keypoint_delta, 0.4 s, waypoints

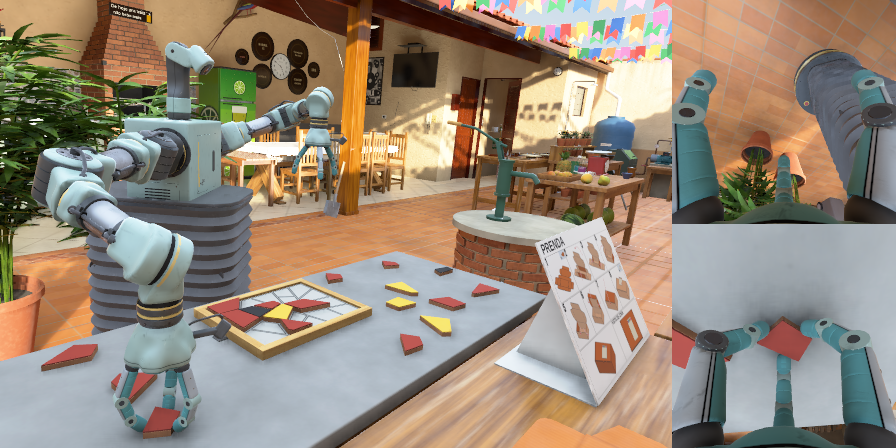R -224 438 594, 0 100 0, 8 0 -100, 41, tips 0 -27 147, 25 15 147, -26 15 147. L -55 201 1604, 0 100 0, 19 0 -98, 142, tips 0 82 147, 71 -41 147, -71 -41 147. Base. Camera 454, 1 23 97, 100 -6 0

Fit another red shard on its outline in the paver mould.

R501481505502500482500499515t500506498i492495497m508496497 L500500500 B500500500
